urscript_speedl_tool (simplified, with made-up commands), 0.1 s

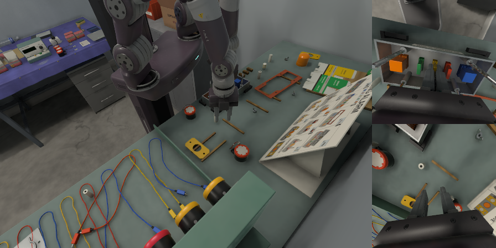R 72 517 469, 0 100 0, 100 0 -7, 33. L 120 580 699, 0 100 0, 76 0 65, 7. Base. Camera 618, -10 75 65, 99 13 0

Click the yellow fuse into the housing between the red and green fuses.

right: speedl(in_tool([0.000, 0.000, 0.000, 0.00, 0.00, 0.00]), a=5)
right: rq_move(167)
left: speedl(in_tool([0.005, 0.006, 0.029, 0.00, 0.00, 0.00]), a=5)
left: rq_move(254)
set_base([0.000, 0.000, 0.00])
